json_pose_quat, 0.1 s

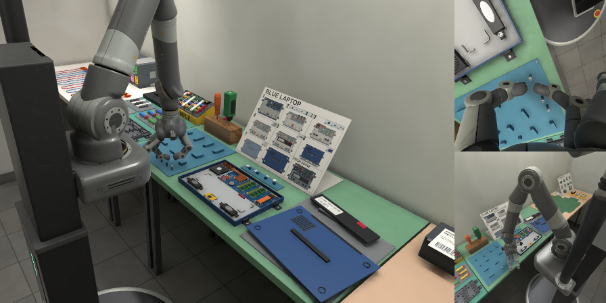R 376 191 50, 0 0 -100, -88 47 0, 10, tips 0 -18 158, 30 124 157, 0 16 160, -30 123 159. Base. Camera -224 -868 737, 56 68 -47, 79 -61 5
{"arm": {"position": [0.376, 0.191, 0.050], "rotation": [0.001, -0.514, 0.858, -0.001], "gripper": 0.010, "thumb": [0.000, -0.018, 0.158], "index": [0.030, 0.124, 0.157], "middle": [0.000, 0.016, 0.160], "ring": [-0.030, 0.123, 0.159]}, "base": [0.000, 0.000, 0.000]}

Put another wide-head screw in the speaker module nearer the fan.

{"arm": {"position": [0.376, 0.191, 0.042], "index": [0.030, 0.125, 0.157], "ring": [-0.030, 0.125, 0.157]}}
